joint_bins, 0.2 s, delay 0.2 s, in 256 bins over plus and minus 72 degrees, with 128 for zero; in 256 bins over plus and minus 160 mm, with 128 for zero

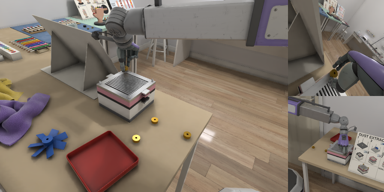R joints -6 81 224 -37 -73 83, 798 -27 882, 0 0 -100, 37 -93 0, 30, tips 16 25 122, 23 70 123, 6 70 122, -9 31 76, -18 32 67. Torso joints 695. Base. Camera 391 517 1216, 40 -71 -58, -85 -52 5

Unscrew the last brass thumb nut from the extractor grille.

128 128 128 128 128 128 60 128 126 128 128 126 128 128 126 128 128 128 128 128 128 128 128 128 128 128
